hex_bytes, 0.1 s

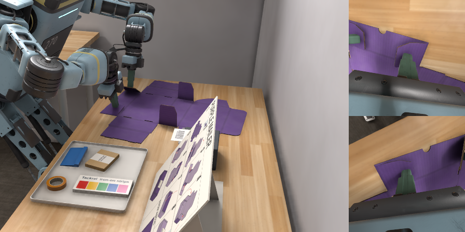R -198 633 1348, 11 94 32, 28 -34 90, 0. L -155 610 1492, -7 98 -20, 28 21 94, 0. Base. Camera 656, 2 45 89, 100 -4 0

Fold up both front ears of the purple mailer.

800800800800800800FFF8027F58648707FC800FFF800800800
